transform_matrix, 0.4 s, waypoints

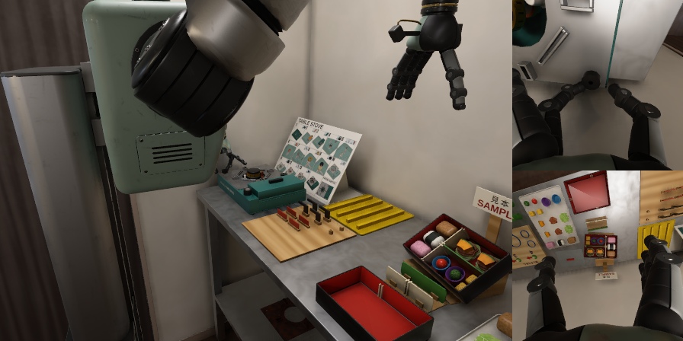R 549 -101 1334, 0 0 -100, 0 100 0, 126, tips 0 -75 145, 23 74 147, 0 74 147, -23 74 147. L 316 723 942, 5 17 -98, -99 -12 -7, 33, tips 0 25 145, 23 -103 129, 0 -25 147, -23 -101 131. Base. Camera 8 -621 1432, 31 89 -34, 94 -34 -3
right matrix: -1.000 0.000 -0.002 0.549 0.000 1.000 -0.003 -0.101 0.002 -0.003 -1.000 1.334; gripper: 0.126; thumb: 0.000 -0.075 0.145; index: 0.023 0.074 0.147; middle: 0.000 0.074 0.147; ring: -0.023 0.074 0.147
left matrix: 0.132 -0.990 0.052 0.316 -0.978 -0.122 0.167 0.723 -0.159 -0.072 -0.985 0.942; gripper: 0.033; thumb: 0.000 0.025 0.145; index: 0.023 -0.103 0.129; middle: 0.000 -0.025 0.147; ring: -0.023 -0.101 0.131
base: 0.000 0.000 0.000

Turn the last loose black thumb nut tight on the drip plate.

right matrix: -1.000 0.000 -0.002 0.550 0.000 1.000 -0.003 -0.102 0.002 -0.003 -1.000 1.334
left matrix: 0.129 -0.990 0.049 0.338 -0.979 -0.119 0.165 0.695 -0.157 -0.070 -0.985 0.942; gripper: 0.031; thumb: 0.000 0.025 0.144; middle: 0.000 -0.023 0.146; ring: -0.023 -0.103 0.129
